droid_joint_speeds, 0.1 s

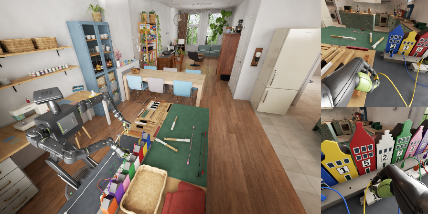R joints 66 3 -89 68 17 -67 136, 626 72 64, 40 47 -79, 76 -65 -1, 0, tips 18 39 124, 19 54 126, 7 45 64, -10 42 57, -22 41 51. L joints 85 84 -115 114 26 -19 113, 466 330 101, 26 -58 -77, -91 -42 0, 0, tips 15 -37 123, 16 -60 125, 7 -45 63, -10 -43 56, -22 -42 51. Torso joints 437. Base. Camera 1186 -653 1077, -27 82 -51, 95 31 -2

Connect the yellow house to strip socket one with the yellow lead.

[-0.06, -0.01, -0.02, -0.04, -0.06, 0.04, 0.04, 1.00, 0.000, 0.000, 0.000, 0.000, 0.000, 0.000, 0.000, 0.000, 0.000, 0.000, 0.000, 0.000, 0.000, 0.000, 0.000, 0.00, 0.00, 0.00, 0.00, 0.01, 0.00, -0.01, 1.00, 0.000, 0.000, 0.000, 0.000, 0.000, 0.000, 0.000, 0.000, 0.000, 0.000, 0.000, 0.000, 0.000, 0.000, 0.000, 0.000, 0.000, 0.000, 0.00]
